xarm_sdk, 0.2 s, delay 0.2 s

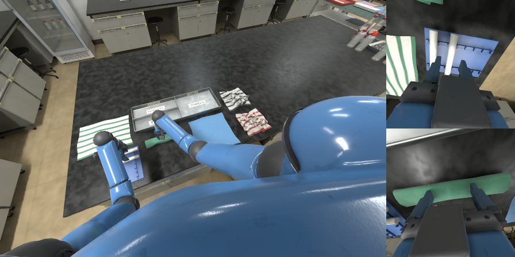R 565 0 816, 0 0 -100, -1 -100 0, 93. L 486 261 872, 0 0 -100, -100 1 0, 46. Base. Head -21 59. Camera 93 -25 1625, 48 -19 -86, -36 -93 0
right.set_servo_cartesian([564.9, 0.2, 816.3, -179.9, -0.2, -0.4])
right.set_gripper_position(839)
left.set_servo_cartesian([486.1, 261.3, 872.5, -180.0, 0.0, -90.7])
left.set_gripper_position(414)
base.move(0.0, 0.0, 0.0)
head.move(-21.3, 59.0)

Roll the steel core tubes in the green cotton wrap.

right.set_servo_cartesian([550.8, -0.1, 814.1, -180.2, 0.0, -0.4])
left.set_servo_cartesian([486.5, 261.3, 872.2, -180.0, 0.0, -90.8])
base.move(0.1, -0.1, 0.0)
